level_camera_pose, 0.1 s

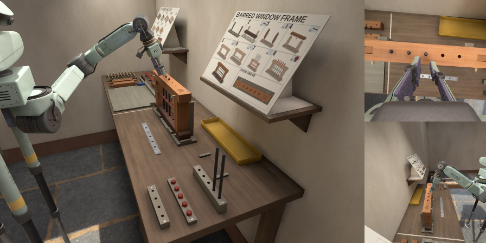R -102 308 1106, 33 93 15, 44 -1 -90, 22. Base. Camera 622, 0 48 88, 100 0 0
R474577526533593515544499410022 B500500500

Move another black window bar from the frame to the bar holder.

R480578529518598509546500411022
